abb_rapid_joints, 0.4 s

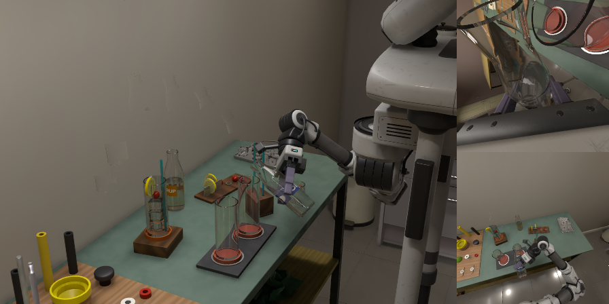R joints 90 55 -71 139 -56 99 25, 474 17 1008, -22 75 -63, 45 -50 -74, 58. Torso joints 652. Base. Camera -40 1275 1701, 44 -81 -39, -88 -47 -1
MoveAbsJ [90.1,54.9,-70.5,138.8,-55.9,98.9,24.9], vmax, fine, tool0;
g_MoveTo 57.6;
Set_torso [651.6];
Set_base [0.0,0.0,0.0];

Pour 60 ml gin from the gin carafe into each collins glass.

MoveAbsJ [90.8,55.6,-71.6,138.6,-55.3,98.8,23.6], vmax, fine, tool0;
g_MoveTo 48.1;
